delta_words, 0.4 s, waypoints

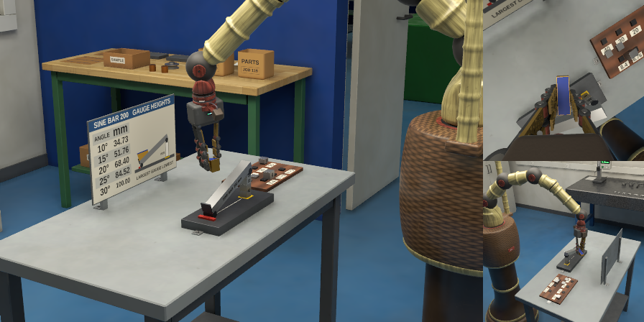R -90 641 2063, 7 99 14, 86 -13 49, 25. Camera 777, 0 30 95, 100 0 0

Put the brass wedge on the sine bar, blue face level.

R right 3 up 8 near 76 tipaway 6 cw 26 tipleft 2 close 9
